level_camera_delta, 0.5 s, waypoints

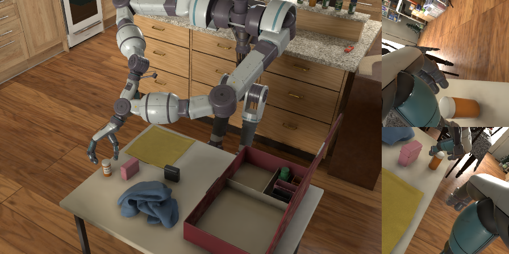R -291 1229 1745, 1 100 0, -52 1 -85, 119, tips 21 -14 152, 30 130 154, 6 130 155. L -377 1272 1440, 12 88 -46, 97 0 24, 68, tips 22 -14 154, 30 -102 155, 6 -102 155. Base. Camera 1360, 1 60 80, 100 -1 0

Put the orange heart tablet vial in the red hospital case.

R500500500500499501500i500500500m500500500 L502525491500500500500i500500500m500500500 B500500500
